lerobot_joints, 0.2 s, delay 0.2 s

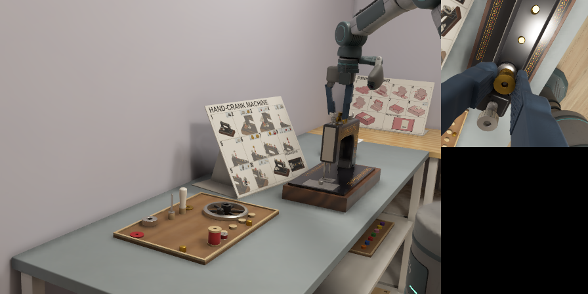R joints 64 30 85 0 65 -138, 293 -534 255, 0 0 -100, -96 27 0, 23. Torso joints 167. Base. Camera 498 1157 521, 10 -97 -23, -99 -11 5
{"j1.pos": 63.8, "j2.pos": 29.6, "j3.pos": 85.3, "j4.pos": 0.1, "j5.pos": 65.0, "j6.pos": -138.2, "grip.pos": 25, "t1.pos": 167.1, "forward.pos": 0.0, "left.pos": 0.0, "turn_left.pos": 0.0}

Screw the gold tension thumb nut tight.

{"j1.pos": 62.9, "j2.pos": 29.1, "j3.pos": 86.0, "j4.pos": 0.3, "j5.pos": 65.0, "j6.pos": -84.4, "grip.pos": 20, "t1.pos": 167.2, "forward.pos": 0.0, "left.pos": 0.0, "turn_left.pos": 0.0}
